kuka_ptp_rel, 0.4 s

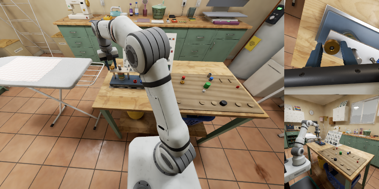R joints -33 29 73 0 78 -168, 561 324 145, 1 0 -100, 37 -93 1, 37. Torso joints 321. Base. Camera 0 147 527, 63 -3 -77, -5 -100 0

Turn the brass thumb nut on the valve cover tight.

PTP_REL {A1 -0.12, A2 -0.08, A3 0.03, A4 -0.05, A5 0.08, A6 -0.08}
GRIP(0.1)
